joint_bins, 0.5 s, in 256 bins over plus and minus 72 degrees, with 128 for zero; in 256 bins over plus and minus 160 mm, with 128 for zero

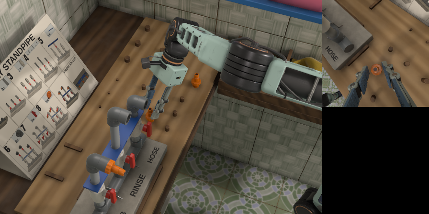R joints -33 73 -55 80 -91 -72 59, 640 129 78, 10 42 -90, 97 -24 0, 38. Torso joints 407. Base. Camera 68 777 1156, 40 -48 -78, -77 -63 0

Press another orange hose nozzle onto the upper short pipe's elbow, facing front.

128 129 129 127 128 129 128 0 128 128 128 128
